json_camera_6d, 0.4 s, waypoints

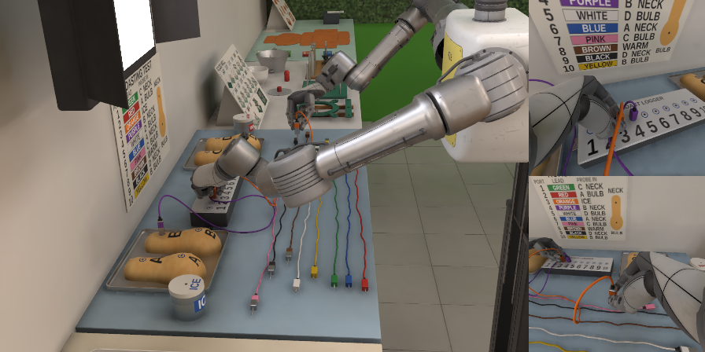R 102 -155 1919, -13 98 -16, -96 -8 28, 2, tips 16 38 134, 17 63 135, 7 49 68, -11 46 60. L -141 42 1713, 12 52 85, 99 0 -14, 5, tips 16 -36 134, 17 -66 135, 7 -47 75, -11 -45 68. Base. Camera 801, -5 -91 -41
{"right": {"position": [0.102, -0.155, 1.919], "rotation": [-0.261, -0.194, -0.946, -0.956, -0.080, 0.281], "gripper": 0.002, "thumb": [0.016, 0.038, 0.134], "index": [0.017, 0.063, 0.135], "middle": [0.007, 0.049, 0.068], "ring": [-0.011, 0.046, 0.060]}, "left": {"position": [-0.141, 0.042, 1.713], "rotation": [0.074, -0.856, 0.511, 0.990, 0.002, -0.141], "gripper": 0.005, "thumb": [0.016, -0.036, 0.134], "index": [0.017, -0.066, 0.135], "middle": [0.007, -0.047, 0.075], "ring": [-0.011, -0.045, 0.068]}, "base": [0.000, 0.000, 0.000]}

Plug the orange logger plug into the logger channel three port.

{"right": {"position": [0.098, -0.151, 1.906], "rotation": [-0.265, -0.195, -0.944, -0.955, -0.081, 0.285], "gripper": 0.000, "thumb": [0.018, 0.047, 0.131], "index": [0.018, 0.054, 0.132], "middle": [0.007, 0.048, 0.068], "ring": [-0.011, 0.046, 0.061]}, "left": {"position": [-0.142, 0.031, 1.702], "rotation": [0.073, -0.856, 0.512, 0.990, 0.000, -0.140], "gripper": 0.014, "thumb": [0.015, -0.030, 0.135], "index": [0.016, -0.073, 0.136], "middle": [0.007, -0.047, 0.078], "ring": [-0.011, -0.043, 0.072]}, "base": [0.000, 0.000, 0.000]}
